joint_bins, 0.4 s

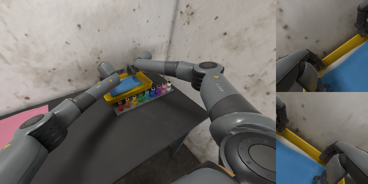R joints 74 54 -81 68 74 -35 32, 787 -253 851, 10 7 -99, 98 15 11, 48, tips 17 14 124, 26 79 125, 6 79 124, -15 79 121. L joints 75 6 -65 46 30 -65 73, 758 -72 845, 11 -2 -99, -98 -17 -11, 48, tips 17 -14 124, 26 -79 125, 6 -79 125, -15 -79 121. Torso joints 553. Base. Camera 127 -32 1313, 68 -28 -68, -38 -92 0

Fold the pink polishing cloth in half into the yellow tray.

135 138 132 140 134 115 126 129 128 128 128 128 128 128 128 128 128 128 128 128 136 137 130 145 141 112 126 128 128 128 128 128 128 128 128 128 128 128 128 128 128 128 128 128
